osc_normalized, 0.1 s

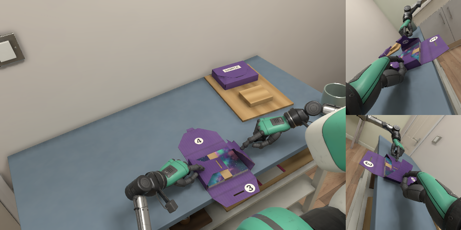R 478 -102 26, 13 37 -92, 32 87 39, 0, tips 33 78 95, 28 110 121, 5 40 64, -10 38 58, -22 37 54. L 480 172 7, 14 -38 -91, -30 86 -41, 0, tips 33 -78 94, 29 -109 121, 5 -40 64, -10 -38 59, -22 -37 55. Base. Camera -66 415 822, 70 -28 -66, -43 -90 -8

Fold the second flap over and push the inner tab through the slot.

[0.003, 0.036, -0.005, 0.000, 0.000, 0.000, 1.00, 0.000, 0.000, 0.000, 0.000, 0.000, 0.000, 0.000, 0.000, 0.000, 0.000, 0.000, 0.000, 0.000, 0.000, 0.000, 0.000, 0.000, 0.000, 0.000, 0.000, 0.000, 1.00, 0.000, 0.000, 0.000, 0.000, 0.000, 0.000, 0.000, 0.000, 0.000, 0.000, 0.000, 0.000, 0.000, 0.000, 0.000, 0.000, 0.000, 0.000]
